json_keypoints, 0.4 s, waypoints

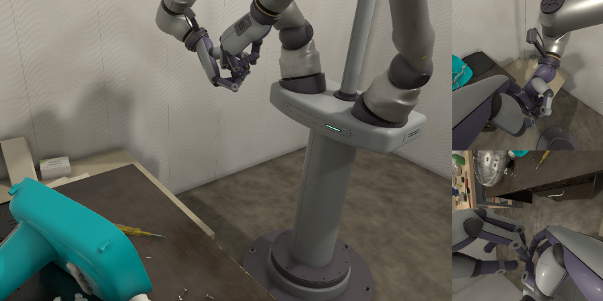R 461 38 1000, -68 73 -4, 40 33 -85, 0, tips 17 42 113, 24 57 114, 6 32 79, -11 28 71. L 488 38 1029, -54 -24 -80, -77 52 36, 17, tips 17 -35 137, 24 -68 138, 5 -69 138, -11 -30 86. Camera 1171 747 1340, -58 -65 -49, -76 65 5
{"right": {"points": [542.4, -50.0, 1004.4, 457.0, 34.9, 1008.5, 465.1, 41.5, 991.5], "thumb": [16.8, 41.9, 112.8], "index": [23.6, 56.7, 114.0], "middle": [5.5, 32.3, 78.8], "ring": [-11.0, 28.1, 70.8]}, "left": {"points": [552.7, 66.9, 1125.1, 473.4, 47.7, 1035.2, 501.8, 28.3, 1021.9], "thumb": [16.8, -35.2, 136.7], "index": [24.0, -68.5, 137.9], "middle": [5.5, -68.5, 138.0], "ring": [-10.9, -30.4, 85.7]}}

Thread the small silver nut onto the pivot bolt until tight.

{"right": {"points": [542.1, -49.6, 1004.4, 456.8, 35.3, 1008.5, 464.9, 41.9, 991.4], "thumb": [18.1, 45.0, 109.7], "index": [23.6, 54.2, 113.1], "middle": [5.5, 32.3, 79.1], "ring": [-11.0, 28.1, 70.6]}, "left": {"points": [553.2, 65.4, 1126.5, 476.0, 32.4, 1038.8, 504.2, 41.7, 1018.0], "thumb": [16.8, -34.9, 136.8], "index": [24.4, -69.2, 137.8], "middle": [5.5, -69.0, 137.8], "ring": [-10.9, -30.5, 88.3]}}
